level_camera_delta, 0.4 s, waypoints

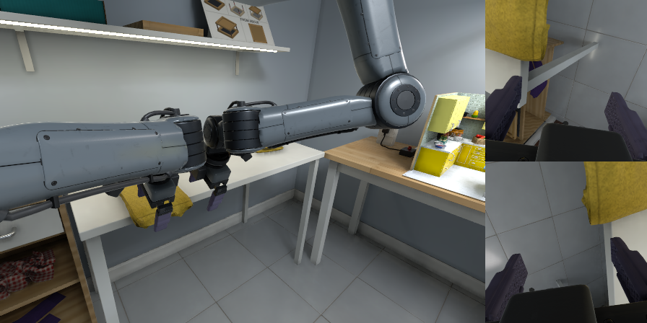R -92 322 567, -27 90 33, -58 -43 70, 94. L -200 322 478, -28 90 33, 58 43 -70, 94. Base. Camera 417, 2 38 93, 100 -5 0

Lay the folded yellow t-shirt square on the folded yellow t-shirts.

R486556517541500535500 L487557516542500534500 B500500500
